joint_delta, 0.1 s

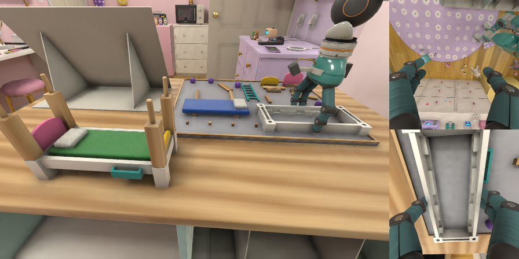R joints 68 114 -106 112 -83 42 -124, 231 -553 831, 1 1 -100, 65 -76 0, 92, tips 0 -56 146, 12 53 147, -12 53 147. L joints 63 111 -39 124 -64 93 -104, 300 389 1097, 0 0 -100, -76 -65 0, 112, tips 0 66 145, 12 -64 147, -12 -64 147. Torso joints 485. Base. Head -46 35. Camera 170 -63 1058, 57 -59 -57, -72 -70 0

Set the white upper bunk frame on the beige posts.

R516537531522514548508485t500530498i500475499m500476499 L500502499500500499499501t500500500i500499500m500499500 B500500500
